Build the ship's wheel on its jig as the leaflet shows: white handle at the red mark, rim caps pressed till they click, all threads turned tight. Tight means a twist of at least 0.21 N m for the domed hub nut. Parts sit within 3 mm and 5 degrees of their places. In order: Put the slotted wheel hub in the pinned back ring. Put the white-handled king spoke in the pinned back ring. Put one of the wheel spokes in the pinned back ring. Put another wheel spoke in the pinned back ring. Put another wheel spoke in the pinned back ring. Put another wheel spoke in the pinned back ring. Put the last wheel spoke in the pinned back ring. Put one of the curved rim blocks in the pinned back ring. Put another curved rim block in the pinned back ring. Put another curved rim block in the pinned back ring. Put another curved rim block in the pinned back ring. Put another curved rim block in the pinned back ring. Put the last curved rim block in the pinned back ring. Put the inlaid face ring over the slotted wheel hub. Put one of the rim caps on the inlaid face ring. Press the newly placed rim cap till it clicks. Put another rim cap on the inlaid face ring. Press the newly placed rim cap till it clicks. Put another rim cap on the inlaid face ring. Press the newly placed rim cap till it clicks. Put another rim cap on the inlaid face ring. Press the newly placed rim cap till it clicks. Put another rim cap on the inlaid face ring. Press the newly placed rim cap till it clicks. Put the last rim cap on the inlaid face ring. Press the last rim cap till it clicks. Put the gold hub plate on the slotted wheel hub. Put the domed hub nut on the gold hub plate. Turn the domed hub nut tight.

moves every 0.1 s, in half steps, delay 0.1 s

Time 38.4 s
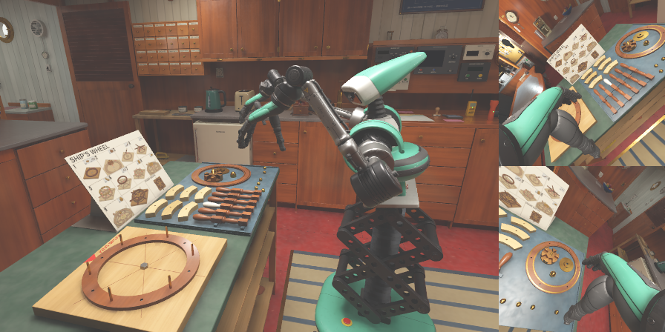C520 R503569590500600500409500541096t515488623i521606624m504606625r487607622l472604602e588557627 L510560459499600500591501459096t515512623i521394624m504394625r487393622l472396602e577575419

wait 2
Li501500500r500511501l500502501
Li502500500m501500500r500542494l502524507
Lm502500500r502564467l506554496
Li502500500r503552448l507561468
Lr502524456l504538454
Ll502512463
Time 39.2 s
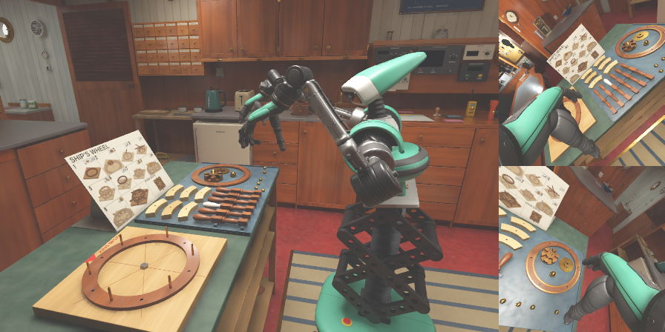C520 R503569590500600500409500541096t515488623i521606624m504606625r487607622l472604602e588557627 L510560459499600500591501459096t515512623i523395624m506394625r489457592l477449598e577575419

Lr500500495l500500483
Lr500499495l501500494
R502494501 L502494501r500499496
R503484499e497500492 L503484499e495494502
R503470499e497494486 L503472497e495482502
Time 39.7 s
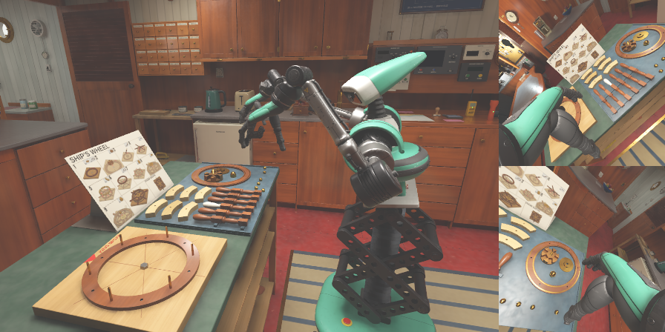C520 R503568590500600500409500541096t515488623i521606624m504606625r487607622l472604602e588556627 L510559459499600500591501459096t515512623i524395624m506394625r490460567l479461560e577574419

R503458497e500484483 L503460497499500502500e496470500
R505450498501500503500e501476481 L505452498e493462502
R503458499e502474484 L504456500e497462501
R499462502e504470484 L502460501e503462499
R499464502e506468485 L497464501e505460498
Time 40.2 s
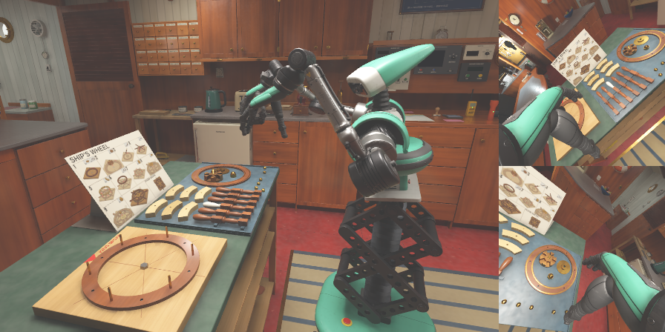C520 R503557590499600500409499541096t515488623i521606624m504606625r487607622l472604602e587552622 L511549458499600500591501458096t515512623i524395624m506394625r490460567l479461559e575567420

R500458500e506462485 L498458499e505454498
R500458500e506462485 L500456500e505454498
R500458500e504464484 L502456501e505456498
R500462500e503466486 L500460500e505458498
R500468500e504468489 L500468500e508464497
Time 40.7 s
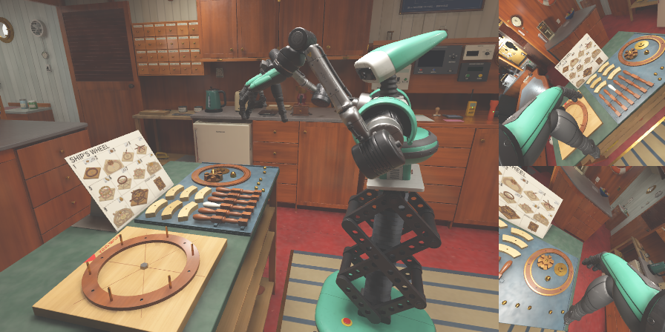C520 R503546590499600500409499541096t515488623i521606624m504606625r487607622l472604602e589542618 L510538458499600500591501458096t515512623i524395624m506394625r490460567l479461559e576554420

R499466502e504466489 L500466500e506462496
R500460500e505462487 L500458500e505456498
R500456500e504460484 L500456500e505452498
R500456500e504460484 L500456500e505452498
R500456500e503460486 L500456500e503452499
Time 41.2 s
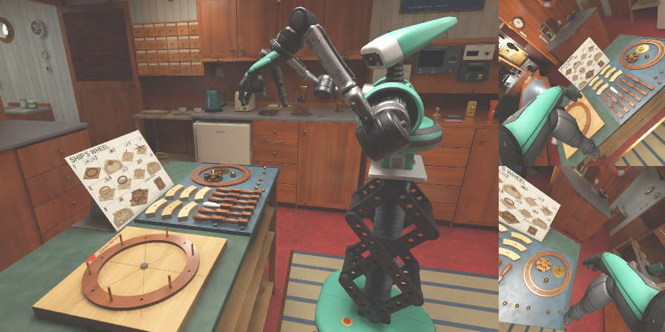C520 R503536590499600500409499541096t515488623i521606624m504606625r487607622l472604602e590532615 L510527458499600500591501458096t515512623i524395624m506394625r490460567l479461559e577543419

R500462500e501464486 L500458500e503454499
R499460502501500498500e501464486 L497458501500498500500e503454499
R499466502e499468485 L497464501e502460501
R499472502e499478487 L500472500e502468501
R498480499e500484489 L500478500500500500500e503476499
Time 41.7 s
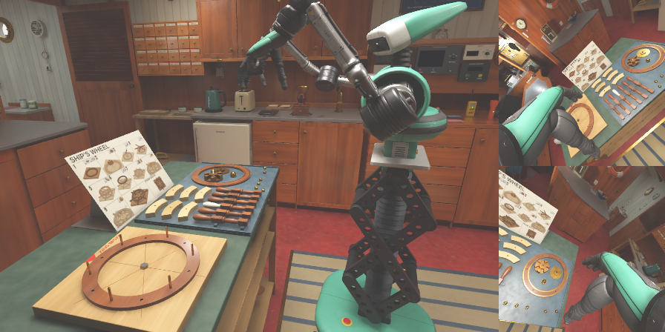C520 R503525590500600500409500541096t515488623i521606624m504606625r487607622l472604602e591523611 L510517459499600500591501459096t515512623i524395624m506394625r490460567l479461559e578531419

Re498494493 L500488500e502488501
Le497500503
hold
hold
hold
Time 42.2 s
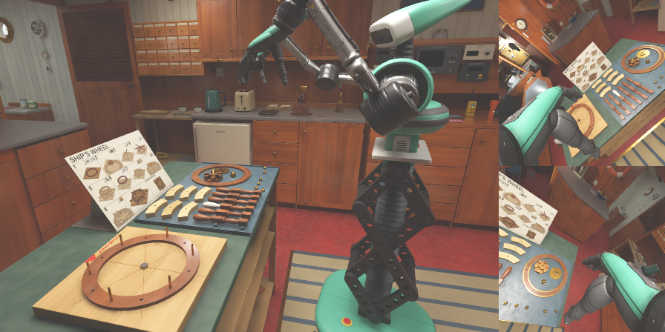C520 R503523590500600500409500541096t515488623i521606624m504606625r487607622l472604602e590521610 L510514459499600500591501459096t515512623i524395624m506394625r490460567l479461559e578528419

hold
B499501498
B498503495
B496506490
B493508485
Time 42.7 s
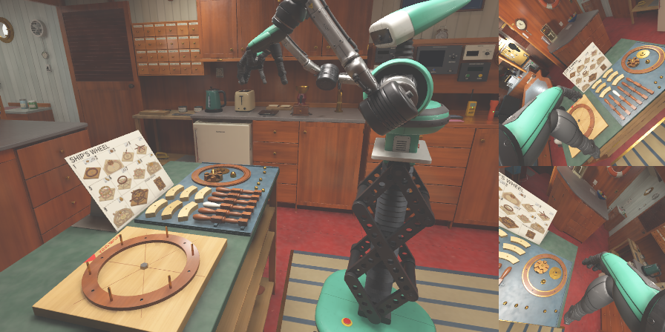C520 R503523591500600500409500542096t515488623i521606624m504606625r487607622l472604602e591521609 L509514459499600500591501458096t515512623i524395624m506394625r490460567l479461559e578528419

B491511480
L501498496 B489513476
B488516472
B486518467
B485521463
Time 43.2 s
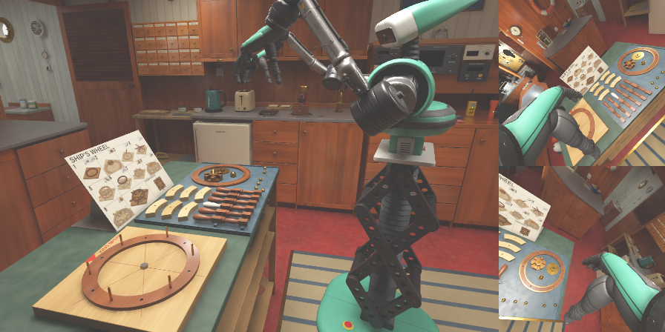C520 R510523593500600500413500549096t515488623i521606624m504606625r487607622l472604602e599521605 L506514462499600500587501451096t515512623i524395624m506394625r490460567l479461559e571528416

B483523459
B481526455
B479527452
B478529449
B478531445
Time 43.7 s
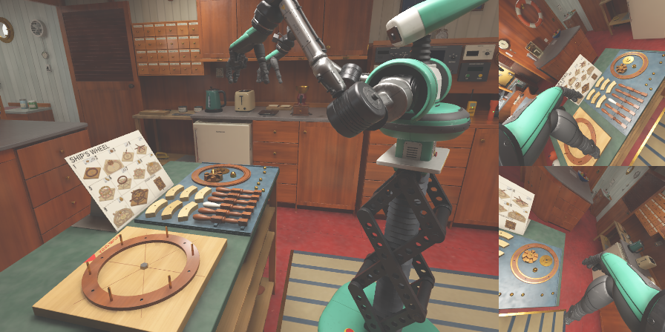C520 R524523597500600500421500562096t515488623i521606624m504606625r487607622l472604602e614521595 L499514468499600500579501438096t515512623i524395624m506394625r490460567l479461559e556528413

B477533442
B475535440
B474536437
B474537435
B473538434
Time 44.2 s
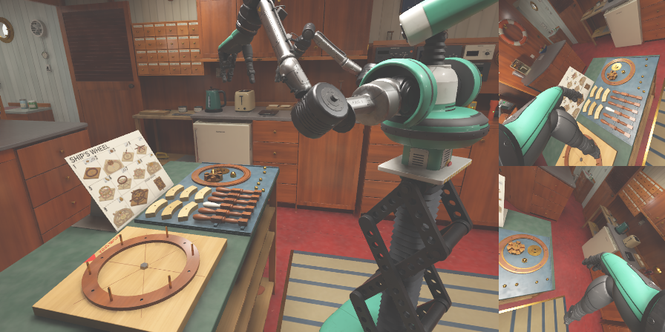C520 R543523599500600500437500577096t515488623i521606624m504606625r487607622l472604602e631521578 L491514478500600500563501423096t515512623i524395624m506394625r490460567l479461559e535528412

B472539432
B472539430
B472540430
B471541430
B471541429
